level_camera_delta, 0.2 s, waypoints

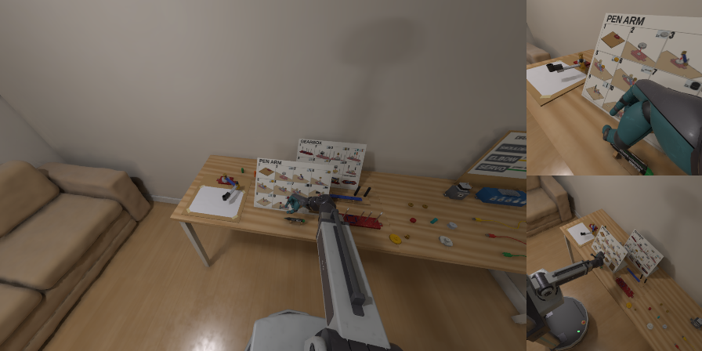R 128 763 564, -56 82 -7, -17 -3 98, 9, tips 15 25 121, 16 61 122, 6 36 86, -9 31 78, -18 32 69. Base. Camera 872, 0 68 73, 100 0 0

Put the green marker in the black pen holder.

R556525487497524513503t500503501i500504501m500500500r500500499l500500501 B500500500
